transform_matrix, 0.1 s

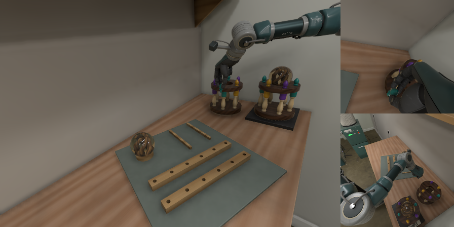R 560 -398 190, -1 4 -100, 75 -66 -3, 10, tips 16 32 124, 23 58 125, 6 56 125, -10 42 56, -22 42 51. Base. Camera 300 300 421, 57 -70 -44, -80 -60 -9
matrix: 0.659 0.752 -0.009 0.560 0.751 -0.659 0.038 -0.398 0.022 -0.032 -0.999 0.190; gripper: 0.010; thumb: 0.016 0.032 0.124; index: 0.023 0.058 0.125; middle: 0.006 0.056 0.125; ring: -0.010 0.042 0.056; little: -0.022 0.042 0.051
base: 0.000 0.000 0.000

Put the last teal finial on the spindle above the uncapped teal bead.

matrix: 0.780 0.626 -0.009 0.569 0.626 -0.779 0.033 -0.450 0.014 -0.031 -0.999 0.203; gripper: 0.000; thumb: 0.015 0.045 0.120; index: 0.022 0.052 0.123; middle: 0.006 0.048 0.121; ring: -0.010 0.043 0.055; little: -0.021 0.041 0.052
